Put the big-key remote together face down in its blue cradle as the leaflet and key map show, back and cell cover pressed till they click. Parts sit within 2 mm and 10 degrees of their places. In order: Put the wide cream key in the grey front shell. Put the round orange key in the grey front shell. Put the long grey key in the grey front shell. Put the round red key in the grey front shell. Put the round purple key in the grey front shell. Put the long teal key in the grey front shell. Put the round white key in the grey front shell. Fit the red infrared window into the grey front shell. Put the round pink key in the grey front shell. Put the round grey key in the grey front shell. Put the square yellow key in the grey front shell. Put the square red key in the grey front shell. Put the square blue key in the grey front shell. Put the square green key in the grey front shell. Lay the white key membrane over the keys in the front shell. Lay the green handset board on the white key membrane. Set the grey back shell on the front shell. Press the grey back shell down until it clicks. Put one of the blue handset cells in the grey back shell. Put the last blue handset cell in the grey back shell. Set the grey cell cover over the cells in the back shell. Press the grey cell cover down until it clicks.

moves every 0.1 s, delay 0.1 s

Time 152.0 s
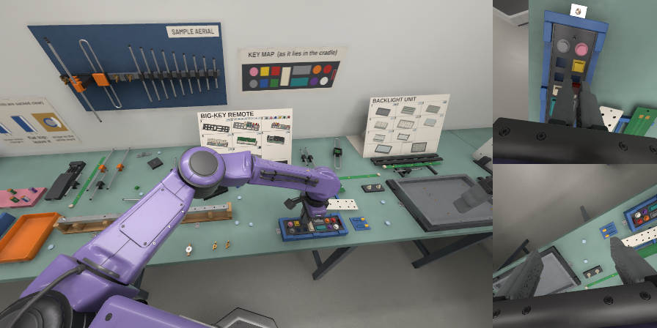C546 R638592300500600500403500525094e634556219 L557654329500600500491500600011e479572314 E514546

hold
L499504501
L500509501e500508500
L499512501e502510500
L500512500e502511500
L500510500
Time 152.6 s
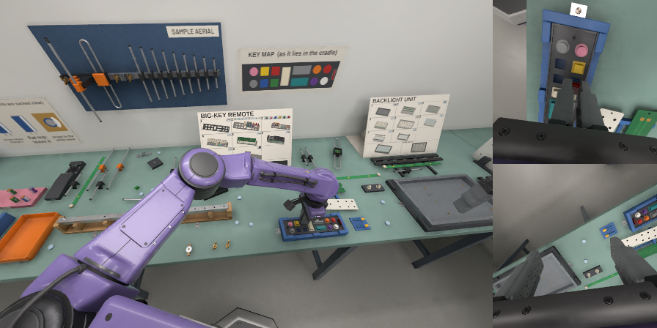C546 R638592300500600500403500525094e634556219 L557656329500600500491500600011e479573314 E514546

L500507500501500500500
L500506500
L500506500
hold
hold
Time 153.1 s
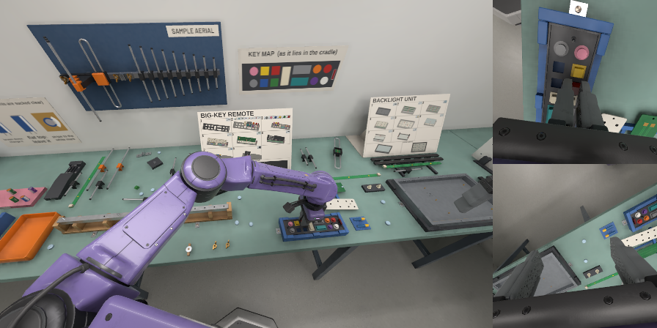C546 R638591300500600500403500525094e634556219 L557659329500600500491500600011e479575314 E514546

hold
hold
L499500500500500500504
hold
hold
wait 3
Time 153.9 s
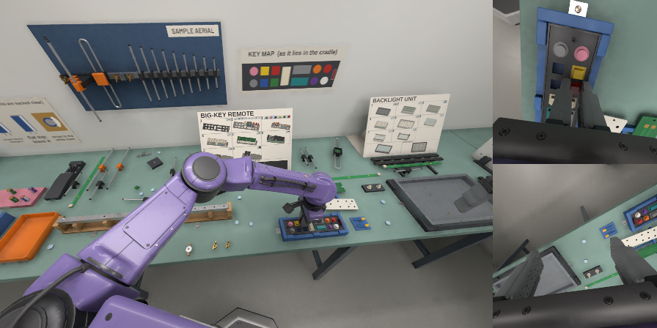C546 R638591300500600500403500525094e634556219 L557660329500600500491500600015e479575314 E514546

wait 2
L500494499
L500487499
L500478500
L498473502
L486475512500498500500
